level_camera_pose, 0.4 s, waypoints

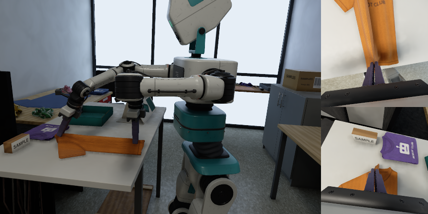R -468 415 1059, -46 88 12, 13 -7 99, 4. L -100 421 1018, 1 100 8, 13 -8 99, 4. Base. Camera 480, 1 24 97, 100 -4 0
R383604515454588512513493599004 L475605504501600508513492599004 B500500500

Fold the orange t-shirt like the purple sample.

R385591527455587521513482598000 L477592516503598518513482598000
